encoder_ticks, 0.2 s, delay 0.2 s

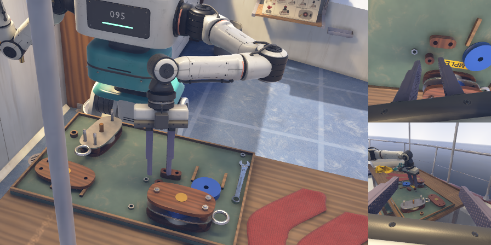R joints -4 41 80 138 -45 89 -5, 252 -279 332, 60 80 -7, 79 -60 -7, 128. L joints 91 51 -86 107 -104 91 -105, 514 261 63, 28 11 -96, -34 94 1, 36. Torso joints 296. Base. Camera 1278 471 770, -80 -17 -58, -26 96 8
2005,2509,2954,3613,1537,3057,1988,128,3087,2631,1069,3267,859,3079,854,36,296,0,0,2048

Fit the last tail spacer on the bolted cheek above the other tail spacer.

2005,2509,2954,3613,1537,3057,1988,128,3045,2626,1050,3241,819,3031,845,36,296,0,0,2048
